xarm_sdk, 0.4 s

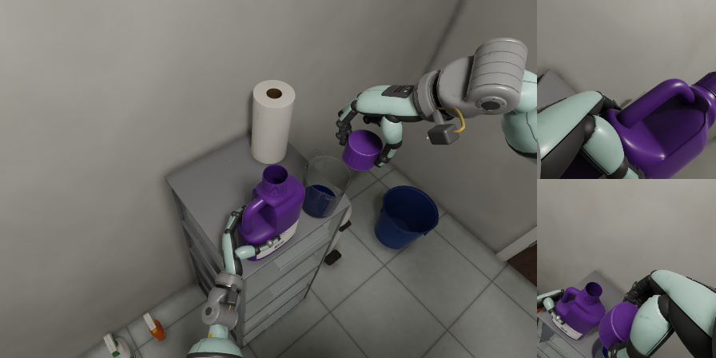R 501 130 414, 1 0 -100, 61 79 0, 51, tips 16 10 124, 24 77 125, 6 76 125, -10 44 55. L 501 282 103, 72 -69 9, -67 -73 -14, 83, tips 18 3 125, 21 -96 125, 5 -94 126, -13 -92 122. Camera 102 260 838, 59 2 -81, 13 -99 6
right.set_servo_cartesian([501.5, 129.6, 414.4, 179.9, 0.3, 142.5])
right.set_gripper_position(453)
right.move_thumb(16.4, 10.4, 124.3)
right.move_index(23.9, 77.1, 125.3)
right.move_middle(5.9, 76.0, 125.1)
right.move_ring(-10.2, 43.7, 55.4)
left.set_servo_cartesian([501.5, 282.0, 102.8, -55.9, -80.3, -167.4])
left.set_gripper_position(736)
left.move_thumb(17.8, 2.6, 125.1)
left.move_index(20.8, -96.4, 124.7)
left.move_middle(4.5, -94.5, 125.5)
left.move_ring(-12.9, -92.4, 122.0)

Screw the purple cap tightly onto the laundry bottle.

right.set_servo_cartesian([509.1, 185.1, 393.6, 179.7, 0.5, 160.0])
right.set_gripper_position(322)
right.move_thumb(17.3, 23.5, 123.2)
right.move_index(23.5, 71.6, 125.2)
right.move_middle(5.9, 69.9, 123.2)
left.set_servo_cartesian([499.8, 284.2, 99.1, -55.5, -80.4, -167.6])
left.set_gripper_position(607)
left.move_thumb(13.7, -45.4, 121.1)
left.move_index(20.0, -62.7, 122.7)
left.move_middle(4.5, -75.5, 123.5)
left.move_ring(-12.6, -86.1, 122.3)
